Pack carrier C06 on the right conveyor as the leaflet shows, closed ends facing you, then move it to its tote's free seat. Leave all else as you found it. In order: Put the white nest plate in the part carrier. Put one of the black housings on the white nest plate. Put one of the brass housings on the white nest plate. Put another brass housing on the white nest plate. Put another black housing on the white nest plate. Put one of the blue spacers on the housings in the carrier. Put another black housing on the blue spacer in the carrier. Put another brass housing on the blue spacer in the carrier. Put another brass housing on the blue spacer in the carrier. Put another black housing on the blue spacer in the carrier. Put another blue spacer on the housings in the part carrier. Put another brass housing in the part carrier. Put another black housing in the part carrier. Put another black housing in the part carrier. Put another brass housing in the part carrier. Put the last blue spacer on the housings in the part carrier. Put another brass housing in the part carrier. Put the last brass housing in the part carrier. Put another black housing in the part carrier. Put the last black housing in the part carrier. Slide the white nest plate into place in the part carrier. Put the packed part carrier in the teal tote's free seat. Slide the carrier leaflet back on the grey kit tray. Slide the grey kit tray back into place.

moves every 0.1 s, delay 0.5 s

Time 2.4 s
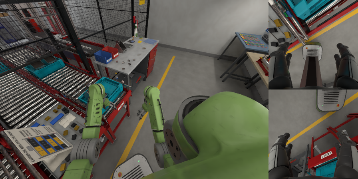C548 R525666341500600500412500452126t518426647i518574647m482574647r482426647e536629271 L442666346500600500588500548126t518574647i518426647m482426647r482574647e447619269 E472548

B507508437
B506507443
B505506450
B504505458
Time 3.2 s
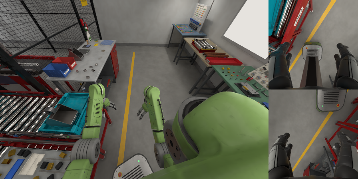C548 R525666341500600500412500452126t518426647i518574647m482574647r482426647e537629270 L442666346500600500588500548126t518574647i518426647m482426647r482574647e447619270 E472548

hold
hold
hold
hold
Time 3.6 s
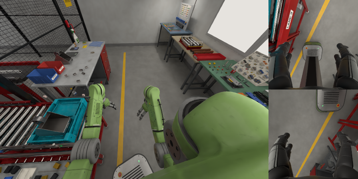C548 R525666341500600500412500452126t518426647i518574647m482574647r482426647e537629269 L442666346500600500588500548126t518574647i518426647m482426647r482574647e447619271 E472548

E502500
E517499
E544499
E577498
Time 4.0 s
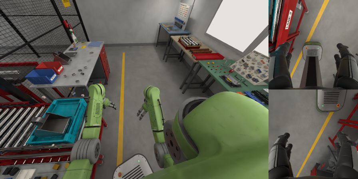C548 R525666341500600500412500452126t518426647i518574647m482574647r482426647e537629270 L442666346500600500588500548126t518574647i518426647m482426647r482574647e447619271 E472548

E608497
E632496
E645495
E648495
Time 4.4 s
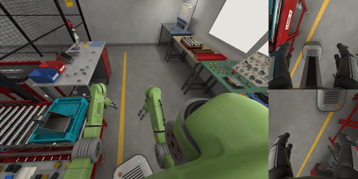C548 R529666340500600500410500456126t518426647i518574647m482574647r482426647e538629268 L446666348500600500590500544126t518574647i518426647m482426647r482574647e448619273 E474548

E639496
E620496
E592497
E557498
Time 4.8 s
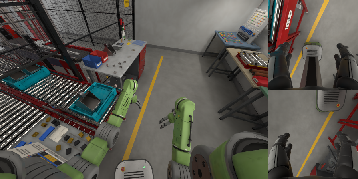C547 R567666321500600500400500493126t518426647i518574647m482574647r482426647e547629251 L493666360500600500600500507126t518574647i518426647m482426647r482574647e466619289 E496547

hold
hold
hold
hold
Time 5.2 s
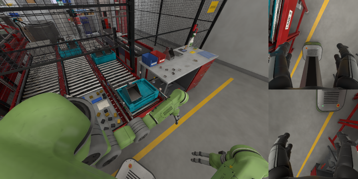C546 R605666260500600500418500557126t518426647i518574647m482574647r482426647e546630217 L572666336500600500582500443126t518574647i518426647m482426647r482574647e507620298 E535546

hold
hold
L495498502500493500500
L492497506500485500500
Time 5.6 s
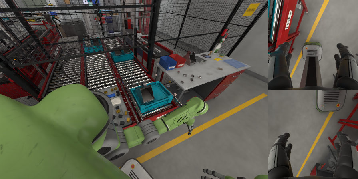C545 R607667245500600500427500568126t518426647i518574647m482574647r482426647e543630211 L585667325500600500573500432126t518574647i518426647m482426647r482574647e516620296 E543546

L489496510500478500500
L486496512500473500500
L485495514500469500500
L484495514500467500500
L484495514500467500500
L484495514500467500500
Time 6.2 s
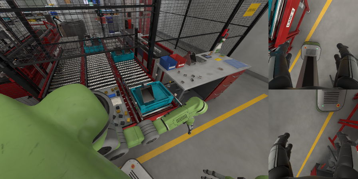C545 R607667245500600500427500568126t518426647i518574647m482574647r482426647e543630211 L584666326500600500580500440126t518574647i518426647m482426647r482574647e515620297 E543546

L484495514500467501500
L484495515500467501500e495498505
L484495516500467500500
L483495516500467500500
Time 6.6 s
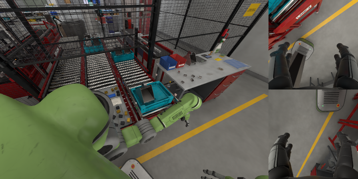C545 R607666244500600500427500568126t518426647i518574647m482574647r482426647e543630210 L578664332500600500598500483126t518574647i518426647m482426647r482574647e512622298 E543546

L483495517500467500500
L483495517500467500500
L482495517500468501500
L482495518500468501500
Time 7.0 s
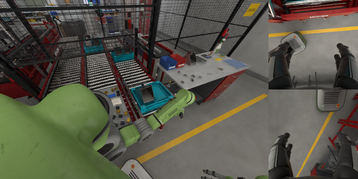C545 R607667244500600500427500568126t518426647i518574647m482574647r482426647e543630211 L572662338500600500596500527126t518574647i518426647m482426647r482574647e508623301 E543546

L481496519500467500500
L481496520500467500500
L481495521500467500500
L481495521500467500500
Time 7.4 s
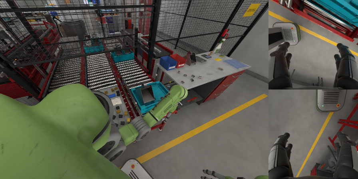C545 R607667244500600500427500568126t518426647i518574647m482574647r482426647e543630210 L564660346501600500565500576126t518574647i518426647m482426647r482574647e505624303 E543546

L480496521500467501500
L480496521500467501500
L481497520500467500500
L482498519500467500500
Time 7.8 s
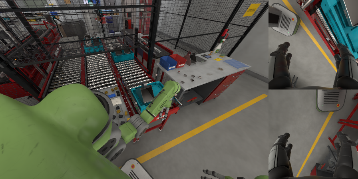C545 R607667244500600500427500568126t518426647i518574647m482574647r482426647e543630210 L557659354501600500526500597126t518574647i518426647m482426647r482574647e503624307 E543546

L482498518500467500500
L483498517501468500500
L483499516501468500500
L483500515500467500500
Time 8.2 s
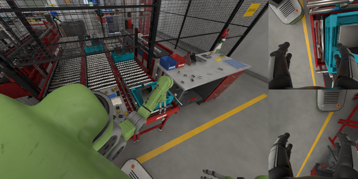C546 R607667244500600500427500568126t518426647i518574647m482574647r482426647e543630210 L548657365500600500469500595126t518574647i518426647m482426647r482574647e500622311 E543546

L485500515500467500500
L485501514500467501500
L485501514500467501500
L485501513500467500500
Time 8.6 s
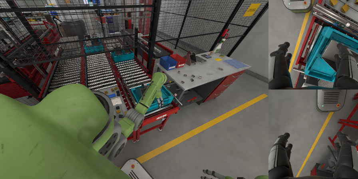C546 R607667244500600500427500568126t518426647i518574647m482574647r482426647e543630210 L541656373501600500427501568126t518574647i518426647m482426647r482574647e498622315 E543546

L485501513501467500500
L485503512501467500500
L487502511500469500500
L488502510500471500500
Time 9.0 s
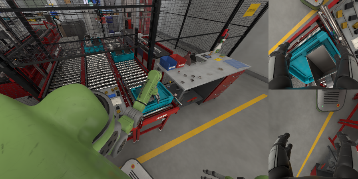C546 R607667244500600500427500568126t518426647i518574647m482574647r482426647e543630210 L534657380500600500403500523126t518574647i518426647m482426647r482574647e496622319 E543546

L489502509501476500500
L491502507501481500500
L494503505500487500500
L496503502500492500500
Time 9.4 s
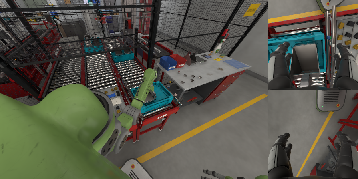C546 R607667244500600500427500568126t518426647i518574647m482574647r482426647e543630210 L528658386500600500402500478126t518574647i518426647m482426647r482574647e494624322 E543546

L498501501
L499500499500499500500
L499499499
Le497485494
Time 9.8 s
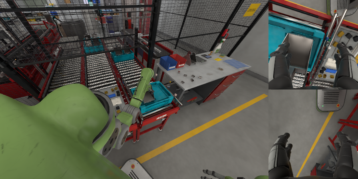C546 R607667244500600500427500568126t518426647i518574647m482574647r482426647e543630210 L523660391500600500421500439126t518574647i518426647m482426647r482574647e493625325 E543546

Le498486494
Le498486494
Le498486494
Le498486494
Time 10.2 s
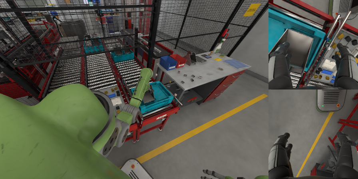C546 R607667244500600500427500568126t518426647i518574647m482574647r482426647e543630210 L522661392500600500426500433126t518574647i518426647m482426647r482574647e493626326 E543546

Le498486494
Le498486494
L499499498
L499498497
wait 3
L491492501500498500500
L481485503501495500500
L470478505501492500500
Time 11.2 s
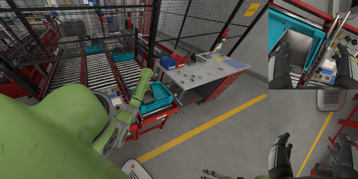C546 R607667244500600500427500568126t518426647i518574647m482574647r482426647e543630210 L522660392500600500426500433126t518574647i518426647m482426647r482574647e493626326 E543546

L461475507500490500500
L454475510500489500500
L450479513500488500500
L448485515500487500500
L447491516500487501500
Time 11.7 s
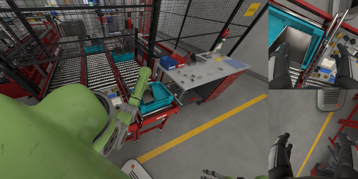C546 R607667244500600500427500568126t518426647i518574647m482574647r482426647e543630210 L518657392500600500428500430126t518574647i518426647m482426647r482574647e490623325 E543546

L446497516500487501500
L446501516500487500500
L446506516500486500500
L448510516501486501500
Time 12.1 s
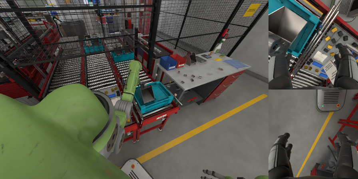C545 R608667244500600500427500568126t518426647i518574647m482574647r482426647e544630210 L501648396501600501439501421126t518574647i518426647m482426647r482574647e482613327 E543546

L453513514501487501500
L459515512501488501500
L468515509501490501500
L476513506501492500500
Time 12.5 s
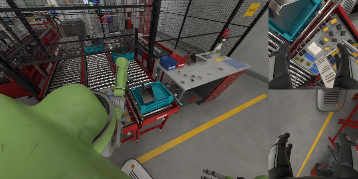C546 R608667244500600500427500568126t518426647i518574647m482574647r482426647e544630210 L478646404501600500456500410126t518574647i518426647m482426647r482574647e473611333 E543546

L485511503501495500500
L493508501
L497504500501499501500
hold
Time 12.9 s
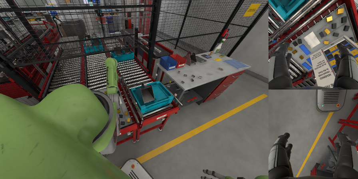C546 R608667244500600500427500568126t518426647i518574647m482574647r482426647e544630210 L456651411501600500476500403126t518574647i518426647m482426647r482574647e463613339 E543546

hold
hold
L500499498
hold
